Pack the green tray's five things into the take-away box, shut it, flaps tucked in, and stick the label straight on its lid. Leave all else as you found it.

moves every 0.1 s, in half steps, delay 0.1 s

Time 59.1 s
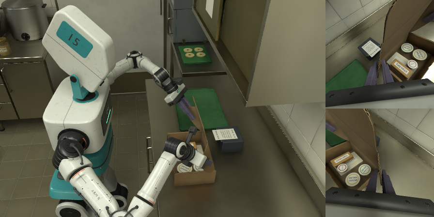C538 R548729449556573540566490425015e470710366 L540729521563573473452510413016e461692605

R490504516507536497500 L493502481494464496500
R492504515506536499500 L496504482495466498500
R494504516505534502500 L498502483495466498500
R497502517505534502500 L501502484495466498500
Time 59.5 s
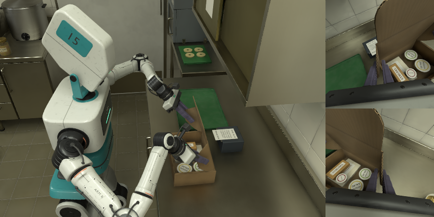C538 R545729452566570527544494410015e472712370 L538729518570570487476506403016e469693599

R497500517506532499500 L501502484496468500500
R497500512504524500500 L500502487496476500500
R499500507503516501500 L499502489496484502500
L499502494498492501500
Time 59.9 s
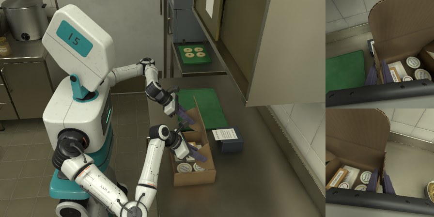C538 R545729455570569516525498403015e478714378 L538729515572569500497503400016e478694589

hold
hold
L500502496501502502484
hold
hold
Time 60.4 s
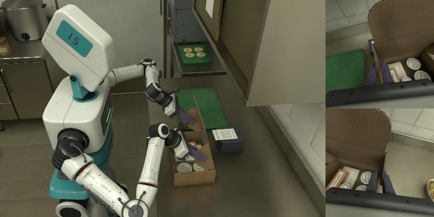C538 R545729455571569515523498403015e479715380 L538729515572569501500502400016e480695587

hold
hold
hold
L499502494
